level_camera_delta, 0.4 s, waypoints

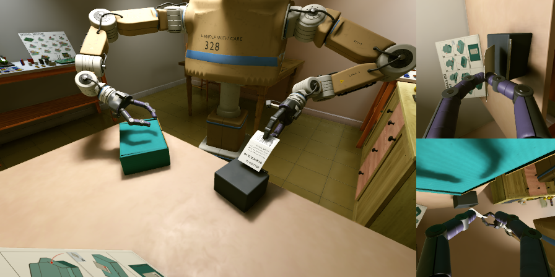R -203 321 619, 86 47 -17, 29 -19 94, 29, tips 0 -23 146, 0 22 146. L 182 308 492, -65 42 -63, 30 91 29, 0, tips 0 6 145, 0 -6 146. Base. Camera 465, 1 54 84, 100 -2 0

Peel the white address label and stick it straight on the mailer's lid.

R500500500500501500501t500500500i500500500 L437437476500500500500t500494497i500512494 B500500500
